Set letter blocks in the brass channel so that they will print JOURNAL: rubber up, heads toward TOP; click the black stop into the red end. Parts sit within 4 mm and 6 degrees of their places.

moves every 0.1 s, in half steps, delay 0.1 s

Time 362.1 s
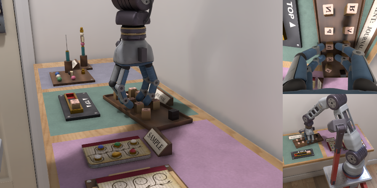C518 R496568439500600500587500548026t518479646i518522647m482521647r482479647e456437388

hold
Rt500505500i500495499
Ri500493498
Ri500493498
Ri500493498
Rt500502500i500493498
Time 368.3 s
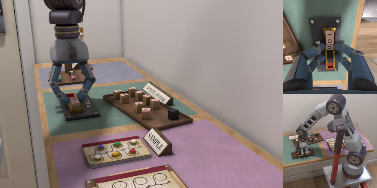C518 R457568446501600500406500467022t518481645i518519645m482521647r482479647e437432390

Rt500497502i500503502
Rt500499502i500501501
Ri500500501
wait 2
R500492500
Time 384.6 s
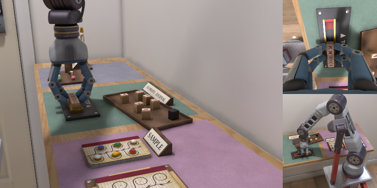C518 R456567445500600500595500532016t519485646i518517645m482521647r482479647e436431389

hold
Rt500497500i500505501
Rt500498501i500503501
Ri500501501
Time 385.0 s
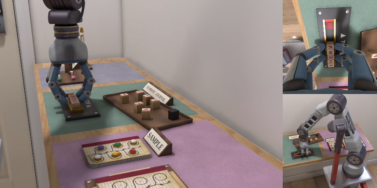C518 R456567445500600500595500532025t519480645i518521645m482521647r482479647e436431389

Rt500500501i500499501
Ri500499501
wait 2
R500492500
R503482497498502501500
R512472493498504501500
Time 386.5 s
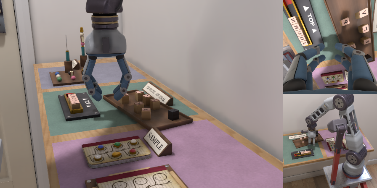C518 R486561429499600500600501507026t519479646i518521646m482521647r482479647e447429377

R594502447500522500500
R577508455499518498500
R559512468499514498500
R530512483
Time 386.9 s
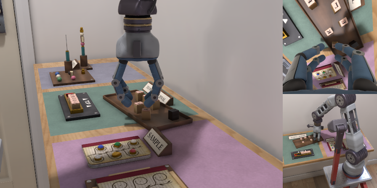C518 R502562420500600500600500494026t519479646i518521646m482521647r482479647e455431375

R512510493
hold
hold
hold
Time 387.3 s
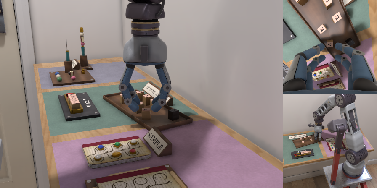C518 R503563419500600500600500493026t519479646i518521646m482521647r482479647e456431376

R500510500502502499500
R502518499
R502524499
R500522500
R498516501
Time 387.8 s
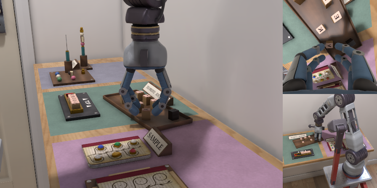C518 R504567419500600500600500493026t519479646i518521646m482521647r482479647e458432377

hold
R500500500
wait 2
Rt500505500i500494499
Ri500493498
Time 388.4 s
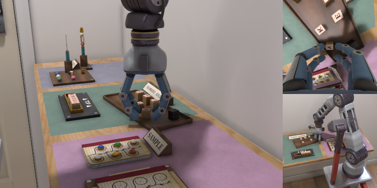C518 R503568419500600500600500493024t519480646i518520646m482521647r482479647e459433378

Ri500493498
Ri500493498
Rt500502500i500493498
Rt500503500
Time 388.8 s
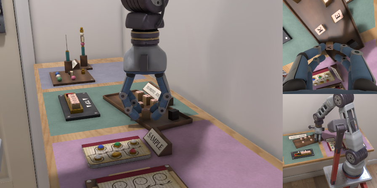C518 R503568419500600500600500493017t519482647i518515645m482521647r482479647e459433378

Rt500505500
Rt500506499i500495498
Rt500507498
Rt499508496
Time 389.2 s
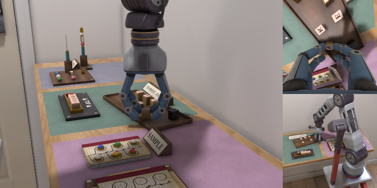C518 R503568419500600500600500493016t519483648i518515645m482521647r482479647e458433378

hold
hold
hold
R500488500
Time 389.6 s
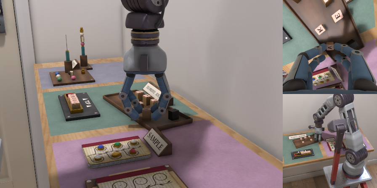C518 R503568419500600500600500493016t518485646i518517645m482521647r482479647e459433378

R500474500498500501500
R497458503498492501500
R494454508500480500500
R484464515500452500500
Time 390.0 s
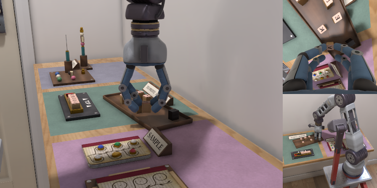C518 R503561419500600500600500498016t518485646i518517645m482521647r482479647e455430375

R476482525500426500500
R467494535500404500500
R462498539501392502500
R459500544500386503500
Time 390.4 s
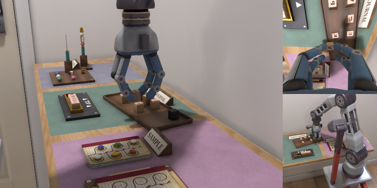C518 R497559426500600500583500556016t518485646i518517645m482521647r482479647e451429376

R457500548500386503500
R454500551501386502500
R451502550501386502500
R448500550501386502500
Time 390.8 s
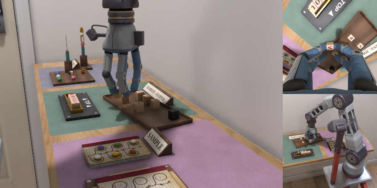C518 R488559435500600500519500598016t518485646i518517645m482521647r482479647e448430380

R445500553501386502500
R441500551501386502500
R438502551501386502500
R435500547501388502500
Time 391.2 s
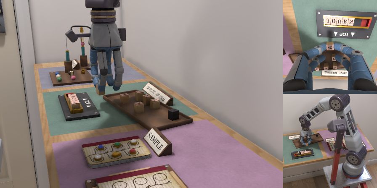C518 R476559446500600500443500582016t518485646i518517645m482521647r482479647e443431385

R433500547501388502500
R430498544500386500500
R429500540500386500500
R433502534500394503500
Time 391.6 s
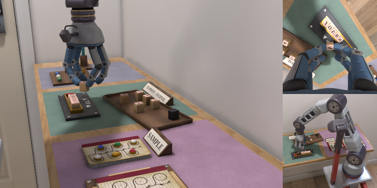C518 R462559455501600500402501518016t518485646i518517645m482521647r482479647e438432389

R442506530500408503500
R460516520501434502500
R475524510501462502500
R490526503500484500500
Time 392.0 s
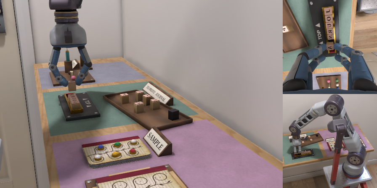C518 R453561459500600500405500470016t518485646i518517645m482521647r482479647e435433393

R496520501
hold
R502502499
hold
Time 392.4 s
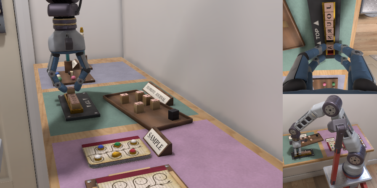C518 R452564459500600500405500468016t518485646i518517645m482521647r482479647e435434395

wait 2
R500502500500502500500
R500504500500506500500
R500508500500506500500
R502510499
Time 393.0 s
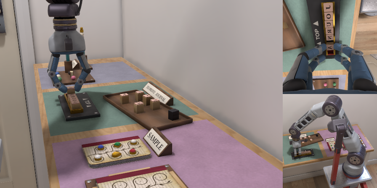C518 R452565459500600500404500471016t518485646i518517645m482521647r482479647e435435395

R500512497
R502510496
R502508493
R504508492
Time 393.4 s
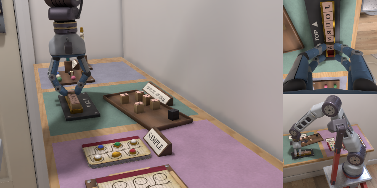C518 R453567458500600500404500471016t517485646i518517645m482521647r482479647e435435396

R502506493
hold
hold
R500500500
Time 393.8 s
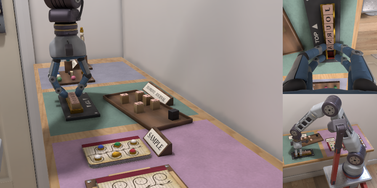C518 R453567458500600500404500471016t517485646i518517645m482521647r482479647e435435396

hold
Rt500496500i500504500
Rt500494500i500503500
Ri500503499
Ri500502500
Rt501500500i500501501
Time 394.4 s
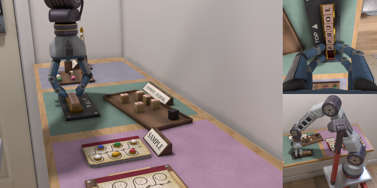C518 R453567458500600500404500471024t518479646i518520645m482521647r482479647e435435396

Ri500499501
hold
Ri500499501
hold
Rt500500501
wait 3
R500492500
R503482500500502500500
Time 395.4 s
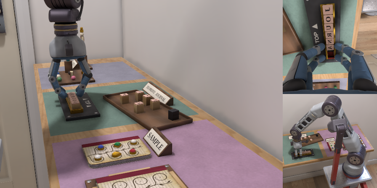C518 R453567458500600500404500471024t518480647i518520647m482521647r482479647e435435396

R520472499500514500500
R542468497500530500500
R580476494500556500500
R615486492500580500500
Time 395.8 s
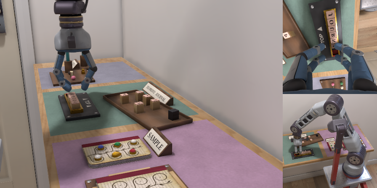C518 R461561457500600500400500491024t518480647i518520647m482521647r482479647e438434392

R639498487500596500500
R645498485500602500500
R645502482499602498500
R639504480499600498500
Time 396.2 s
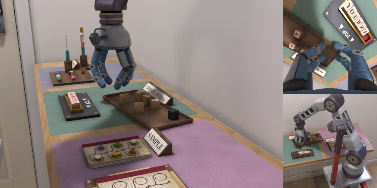C518 R490561454499600500417499556024t518480647i518520647m482521647r482479647e452437393

R614508482500582497500
R584512486500562497500
R545512492500534497500
R519510498499514498500
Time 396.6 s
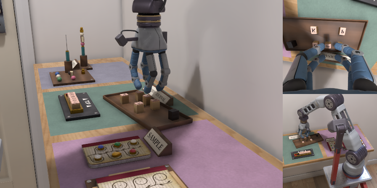C518 R508563451500600500450500587024t518480647i518520647m482521647r482479647e461441393

hold
R498502501500500500500
hold
hold
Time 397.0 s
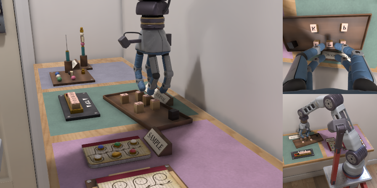C518 R508564451500600500451500587024t518480647i518520647m482521647r482479647e461442393

hold
R502508499
R502516499
R502522499
R500520500
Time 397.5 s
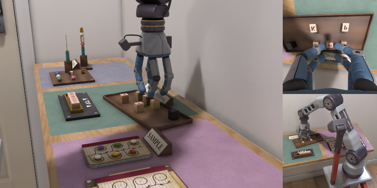C518 R508566451500600500451500587024t518480647i518520647m482521647r482479647e462443394

R500514500
R500506500
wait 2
Rt500504500i500493498
hold
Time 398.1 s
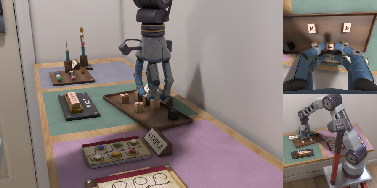C518 R508568450500600500451500587023t518480647i518520647m482521647r482479647e463443395

Ri500493498
Rt500502499i500493498
Rt500504499
Rt500505498
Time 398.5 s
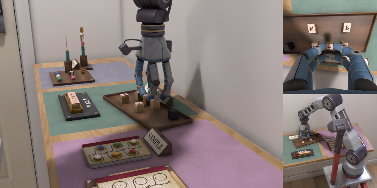C518 R508568450500600500451500587017t518482647i518515645m482521647r482479647e463443395

Rt500507497
Rt500508496
Rt500509496
hold
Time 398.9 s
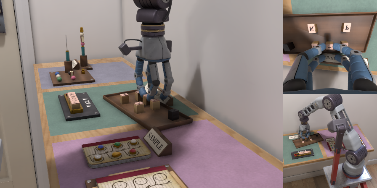C518 R508568451500600500451500587016t518484646i518516646m482521647r482479647e463443395

hold
R500488500
R500474500499502498500
R491458502500510497500
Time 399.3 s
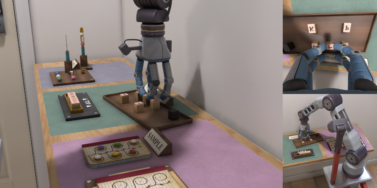C518 R508566450500600500451500587016t518485646i518517646m482521647r482479647e462442394

R477454501500522500500
R447464502500552500500
R419482504500582500500
R393494505499602498500
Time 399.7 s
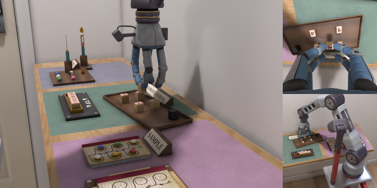C518 R501559451501600500474500597016t518485646i518517646m482521647r482479647e455437391

R387498504500608500500
R383500505500608500500
R384500507500608500500
R383500508500606500500
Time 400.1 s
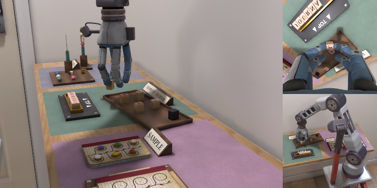C518 R478558452501600500545500589016t518485645i518517646m482521647r482479647e444433389

R384502509500606500500
R394506509502592499500
R427518508500564500500
R461526503501536502500
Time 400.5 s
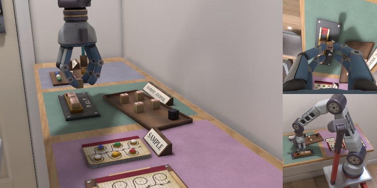C518 R456559454501600500591499542016t518485645i518517646m482521647r482479647e435431389

R487526503
R497516500500504500500
R500508500
hold
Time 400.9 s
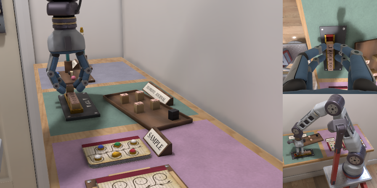C518 R453564455501600500595499532016t518485645i518517646m482521647r482479647e435433392

R500500500
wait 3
R503502500
hold
R501504502
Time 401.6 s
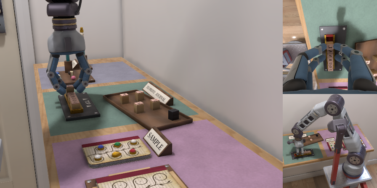C518 R454564455501600500595499533016t518485645i518517646m482521647r482479647e435433392

R500506500
R500510497
R501510494
R501510494
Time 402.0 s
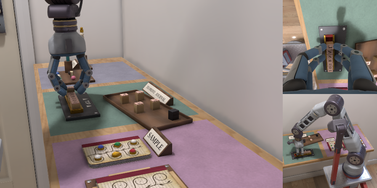C518 R454565454501600500595499533016t518485645i518517646m482521647r482479647e435433393

R502508496
R502508496
R502504496
R500502497
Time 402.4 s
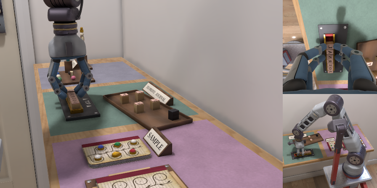C518 R454567453501600500595499533015t518485645i518517646m482521647r482479647e435434393

hold
hold
Rt500494500i500504500
Rt500495499i500503499
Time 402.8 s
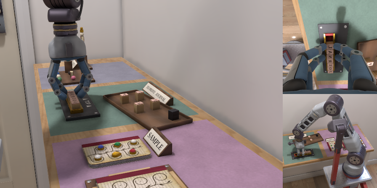C518 R454567453501600500595499533017t518484645i518517646m482521647r482479647e435434393

Ri500503499
Rt500496500i500503500
Rt500498501i500502501
Rt500499502
hold
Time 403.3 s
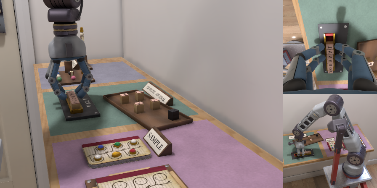C518 R454567453501600500595499533027t518478646i518521646m482521647r482479647e435434393

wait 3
R500492500501500502500
R503484497
R516474492501498502500
R533470483500496500500
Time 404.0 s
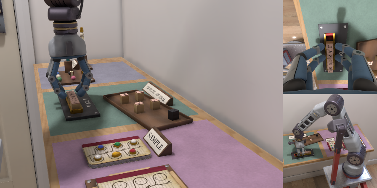C518 R454565453500600500595500533027t518479647i518521646m482521647r482479647e435433392

R563476469500494500500
R590488455500490500500
R611496446500488500500
R615498442500488500500
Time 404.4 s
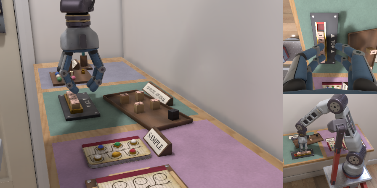C518 R468561446500600501593500538027t518479647i518521646m482521647r482479647e442431385

R617500441500488500500
R617502441500486500500
R615502442499486498500
R617500444499486498500
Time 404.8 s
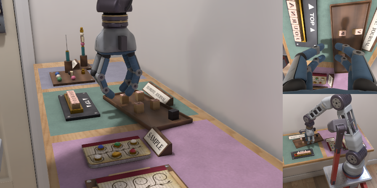C518 R492561434499600501589500546026t518479647i518521646m482521647r482479647e452432381

R617500444499488498500
R612502445500488500500
R591508454499490498500
R567512466499492498500
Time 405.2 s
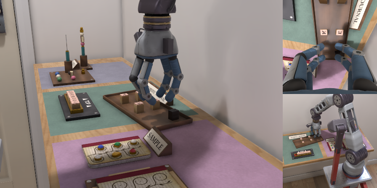C518 R515561422499600501584500554026t518479647i518521646m482521647r482479647e463435377

R537514483
R515510493
hold
R500502500
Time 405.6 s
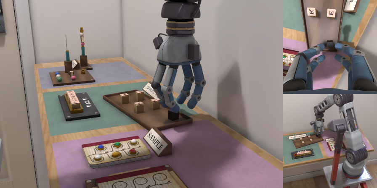C518 R522564419500600500583500556026t518479647i518521646m482521647r482479647e466436377

hold
R500500500
hold
R500504500
R502512499
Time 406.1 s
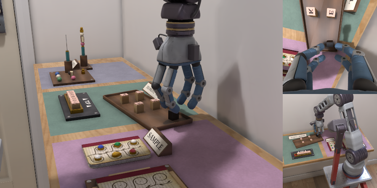C518 R522564419500600500583500556026t518479647i518521646m482521647r482479647e467436378

R502520499500498500500
R502524499
R500520500
R500510500
